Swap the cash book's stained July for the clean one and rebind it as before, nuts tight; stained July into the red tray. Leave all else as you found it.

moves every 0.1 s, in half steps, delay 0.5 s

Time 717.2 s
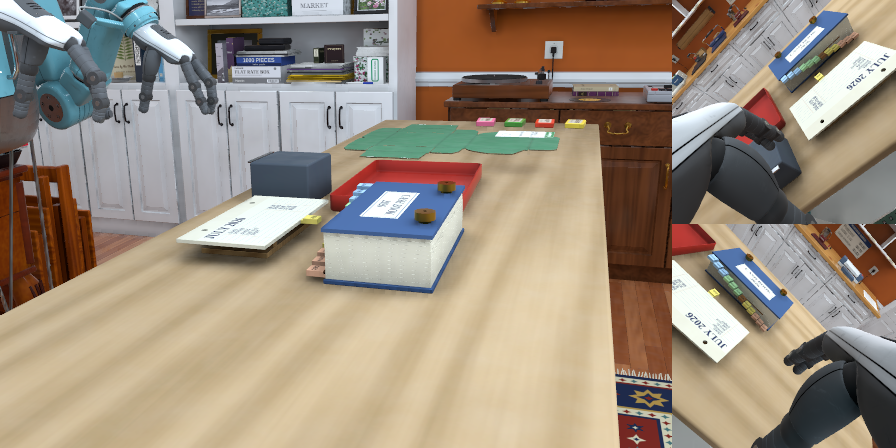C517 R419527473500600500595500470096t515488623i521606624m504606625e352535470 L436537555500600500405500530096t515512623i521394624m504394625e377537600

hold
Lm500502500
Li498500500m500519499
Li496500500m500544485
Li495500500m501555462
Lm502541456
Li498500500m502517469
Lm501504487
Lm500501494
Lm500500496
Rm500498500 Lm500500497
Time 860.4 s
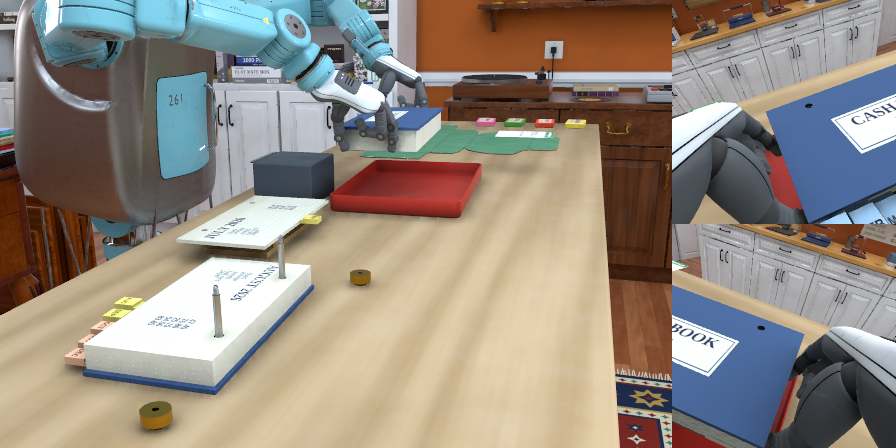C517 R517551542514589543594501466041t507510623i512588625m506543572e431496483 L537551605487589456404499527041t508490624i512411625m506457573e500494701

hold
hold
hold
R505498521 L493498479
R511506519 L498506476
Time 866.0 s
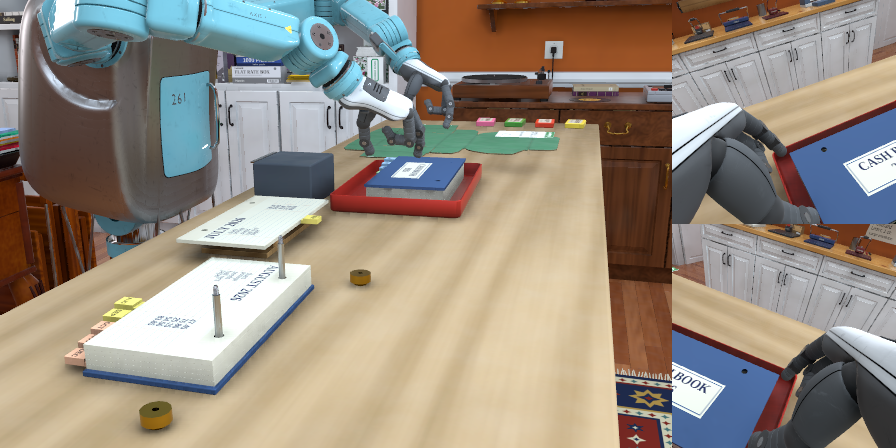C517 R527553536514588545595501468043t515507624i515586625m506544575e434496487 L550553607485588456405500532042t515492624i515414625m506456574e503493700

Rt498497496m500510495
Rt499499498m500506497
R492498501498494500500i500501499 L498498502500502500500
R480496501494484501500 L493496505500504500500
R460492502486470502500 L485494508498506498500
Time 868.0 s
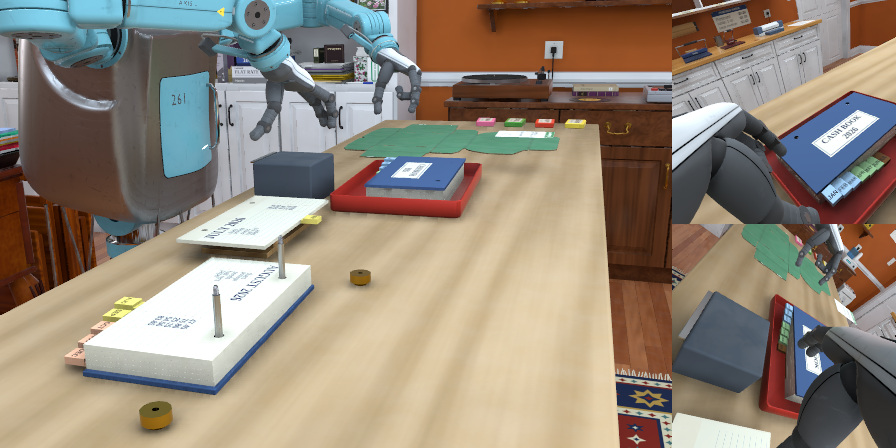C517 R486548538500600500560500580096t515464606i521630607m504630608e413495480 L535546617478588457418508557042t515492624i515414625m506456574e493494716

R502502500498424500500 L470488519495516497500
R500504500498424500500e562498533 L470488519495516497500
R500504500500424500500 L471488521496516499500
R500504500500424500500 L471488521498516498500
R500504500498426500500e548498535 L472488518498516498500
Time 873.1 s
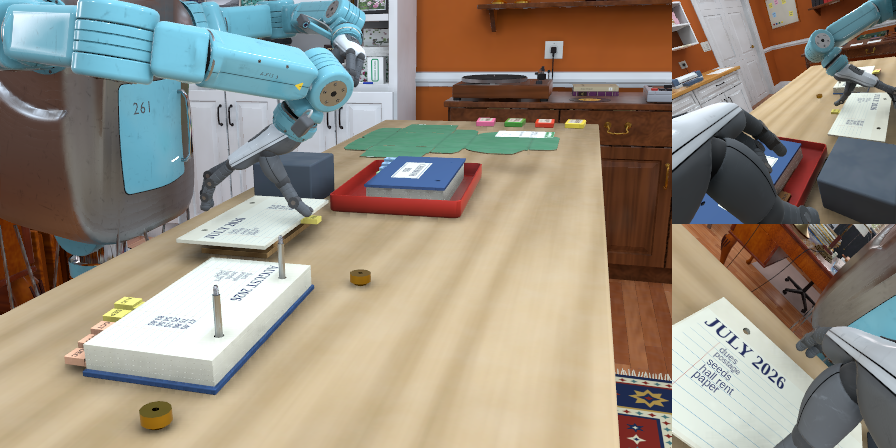C517 R473572505500600500406500533096t515469610i521625610m504628609e439508466 L505537597467586462451519585042t515492624i515414625m506456574e472502697

R500500500t500509507i500491507m500492507
Rt500512508i500487509m500488509
R500502500t500511507i500488509m500488509
Rt500505504i500495504m500494504
Rt500498499i500498501m500499500
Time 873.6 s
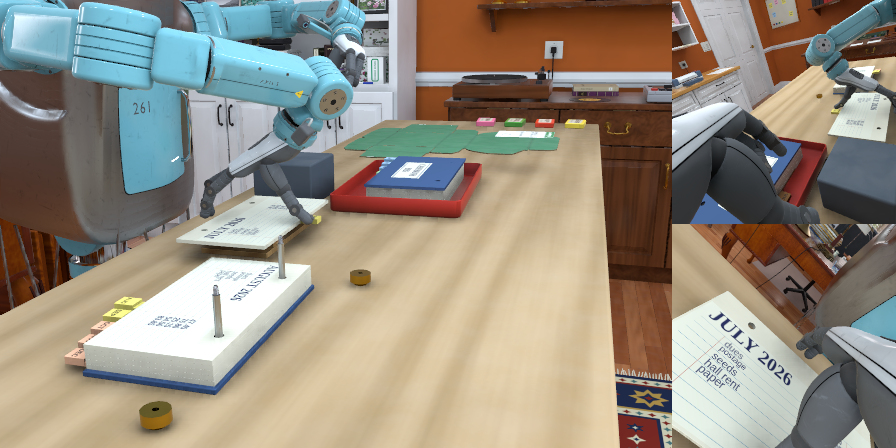C517 R473574505500600500406500533096t515465608i521628609m504628610e439510467 L505537597467586462451519585042t515492624i515414625m506456574e472502697

Rt500503501i500493502m500497499
Rt500511504i500488503m500494500
Rt501514506i500488504m500494501
Rt501515507i500485506m500491504
Rt500517507
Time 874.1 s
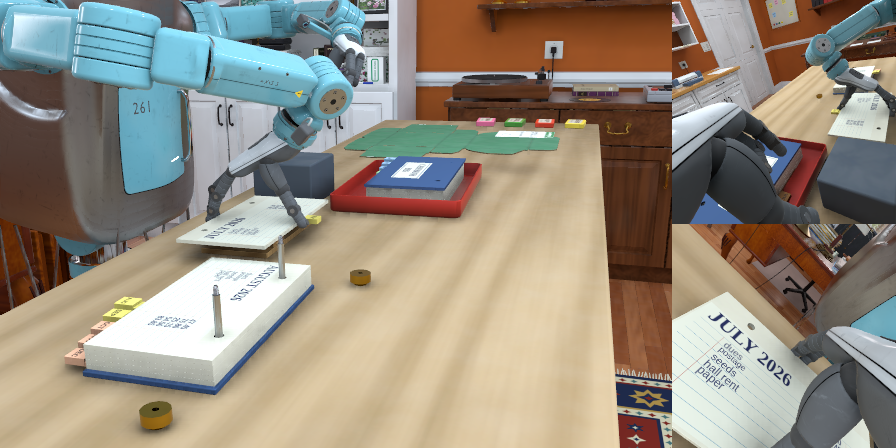C517 R473574505500600500406500533096t515474615i521618618m504617620e439510467 L505537597467586462451519585042t515492624i515414625m506456574e472502697

Rm500491503
hold
hold
hold
hold
hold
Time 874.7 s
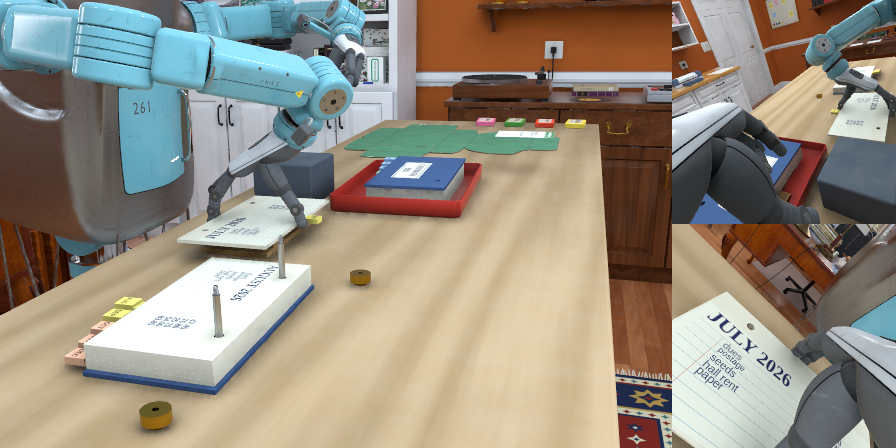C517 R473574505500600500406500533096t515475616i521616618m504615620e439510467 L505537597467586462451519585042t515492624i515414625m506456574e472502697

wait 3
R500500500
R500496500
R500488500
R500478500
R500466500
R500456498t498516505
R500452498e498472498
R500452500e500472500
R500462500e500480500
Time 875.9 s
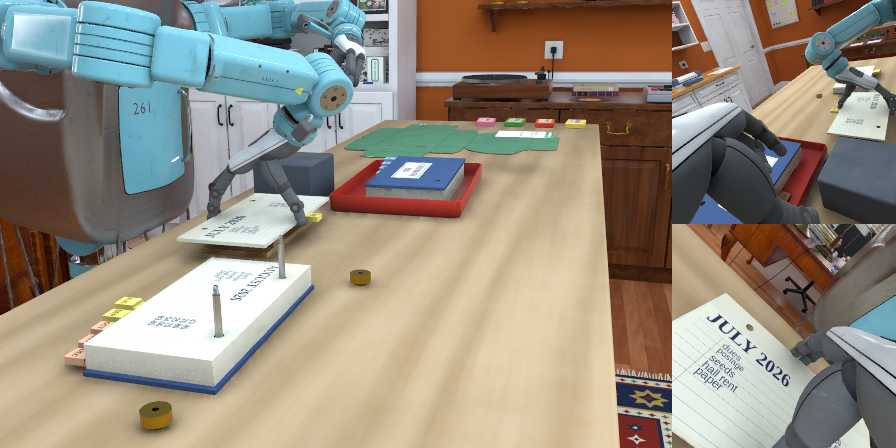C517 R473572505500600500406500533096t516475617i521616618m504616620e439509466 L505537596467586462451519585042t515492624i515414625m506456574e472502697

R500476500
R500488500
hold
hold
hold
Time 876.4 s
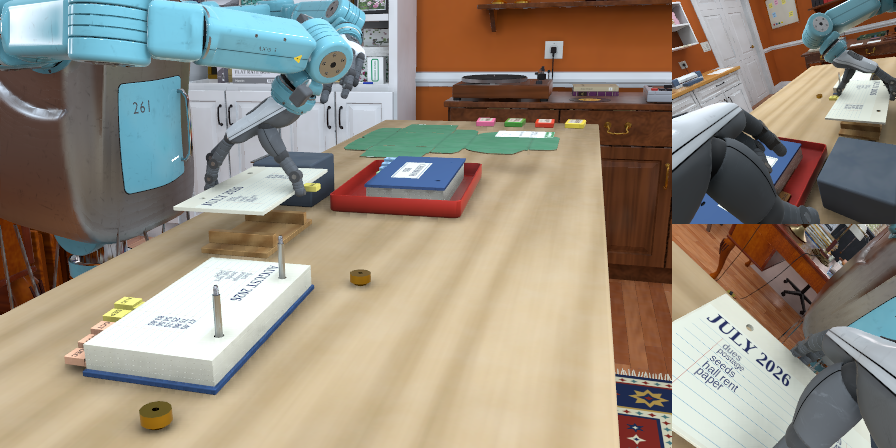C517 R473561505500600500406500533096t515476617i521616618m504616620e439503466 L505537597467586462451519585042t515492624i515414625m506456574e472501697

hold
R500498500500510500500
R500496500500524500500
R500492500500542500500t499514505i499483505m501490502
R500490500500558500500e468496475
R500490500500568500500e459494470
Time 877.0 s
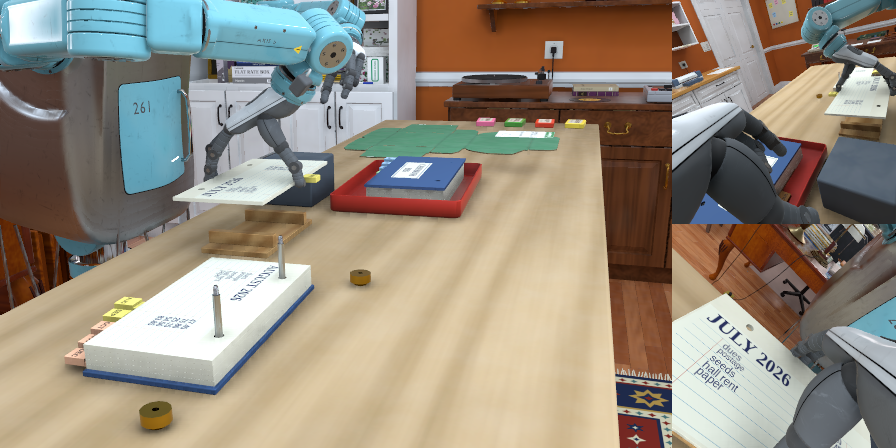C517 R473558505500600500406500533096t515476617i521616618m504616620e438502466 L505537597467586462451519585042t515492624i515414625m506456574e472502697

R500490500500570500500e450492467
R500490500502572500500
R500488500502574500500
R500488500500574500500
R500488500500572500500e439492473
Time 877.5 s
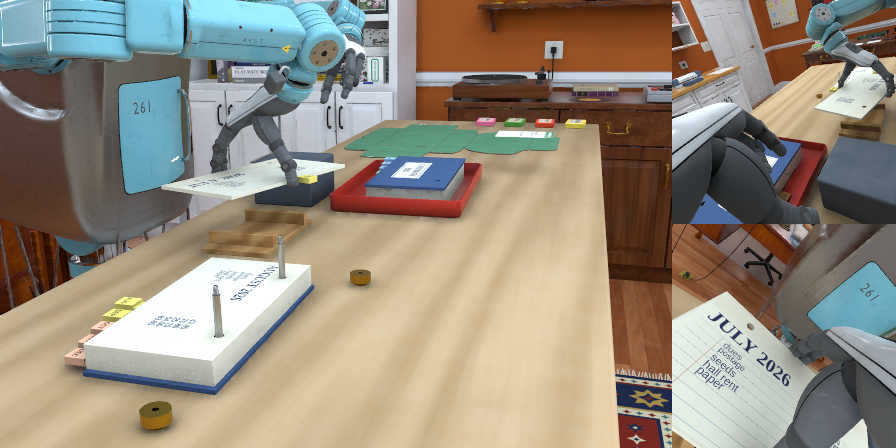C517 R473557505500600500423500564096t515476617i521616618m505616620e434502462 L505537597467586462451519585042t515492624i515414625m506456574e472502697

R500488500502572500500e436488475
R500488500502572500500e440490481
R498488500500572502500e443488484
R498488500500574502500
R502488500500574500500
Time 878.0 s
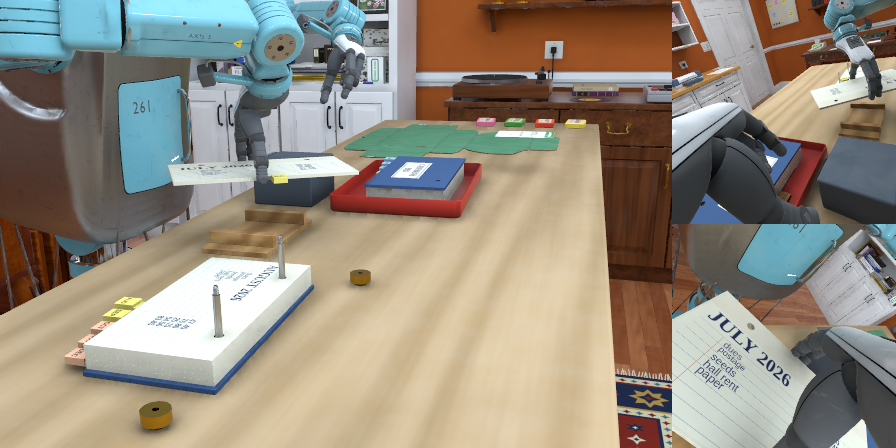C517 R473554505500600500481500598096t515476617i521616618m505616620e419501453 L505537596467586462451519585042t515492624i515414625m506456574e472501697

R506490501500572500500
R516494502502572500500
R529496502502574500500
R543500504500574502500e534474509
R555504506500574502500
